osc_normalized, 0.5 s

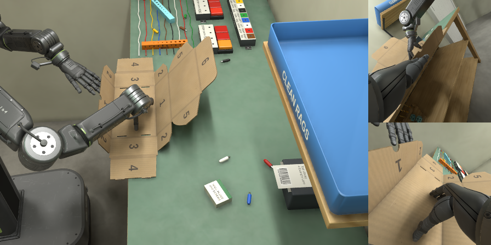R 505 -121 872, -3 5 -100, 27 96 4, 81, tips 13 -13 101, 18 88 105, 3 92 105, -10 90 102, -24 88 86. L 320 33 875, 16 -15 -98, -71 67 -22, 25, tips 47 -87 63, 22 -121 81, 4 -129 85, -18 -121 82, -33 -103 71. Base. Camera 478 -1079 1835, 13 68 -72, 98 -18 0

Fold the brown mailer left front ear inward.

[0.001, 0.007, 0.000, 0.000, 0.000, 0.000, -0.87, -0.006, -0.019, -0.012, 0.000, 0.000, 0.000, 0.006, -0.009, -0.003, 0.000, 0.000, 0.000, 0.000, 0.000, 0.000, 0.033, 0.517, -0.039, -0.007, -0.006, -0.085, 0.37, 0.000, 0.000, 0.000, 0.000, 0.000, 0.000, 0.000, 0.000, 0.000, 0.026, 0.011, 0.019, 0.000, 0.000, 0.000, 0.000, 0.000, 0.000]
